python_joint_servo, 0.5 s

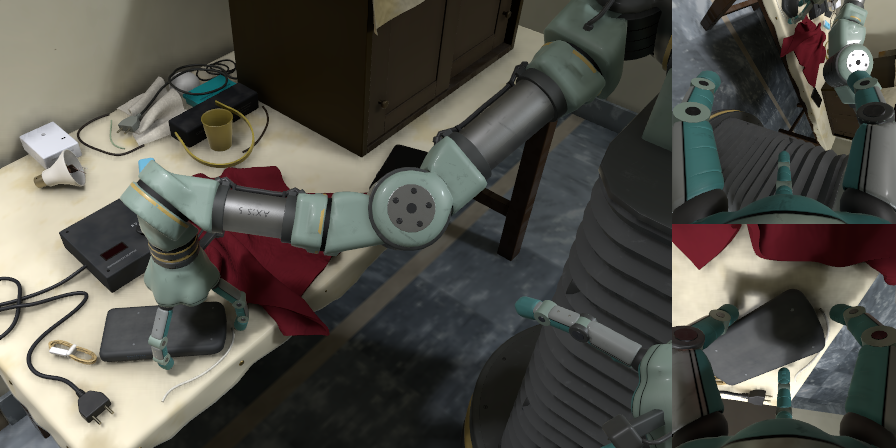R joints 61 8 60 55 92 120 10, 551 -503 682, 0 0 -100, 23 97 0, 111, tips 0 -63 147, 55 32 146, -55 32 146. L joints 66 30 -59 110 -104 77 -37, 443 -45 905, -9 -79 -61, 11 -61 78, 142, tips 0 82 147, 71 -41 147, -71 -41 147. Torso joints 241. Camera 841 18 1431, -54 -47 -70, -67 75 1
right.servo_j([1.063, 0.143, 1.048, 0.963, 1.611, 2.100, 0.167])
right.gripper.move(0.111)
right.move_thumb(0.000, -0.063, 0.147)
right.move_index(0.055, 0.032, 0.146)
right.move_middle(-0.055, 0.032, 0.146)
left.servo_j([1.160, 0.524, -1.034, 1.917, -1.820, 1.341, -0.647])
left.gripper.move(0.142)
left.move_thumb(0.000, 0.082, 0.147)
left.move_index(0.071, -0.041, 0.147)
left.move_middle(-0.071, -0.041, 0.147)
torso.move(0.241)

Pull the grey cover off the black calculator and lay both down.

right.servo_j([1.062, 0.141, 1.049, 0.966, 1.611, 2.100, 0.166])
right.gripper.move(0.079)
right.move_thumb(0.000, -0.056, 0.147)
right.move_index(0.042, 0.025, 0.146)
right.move_middle(-0.042, 0.025, 0.146)
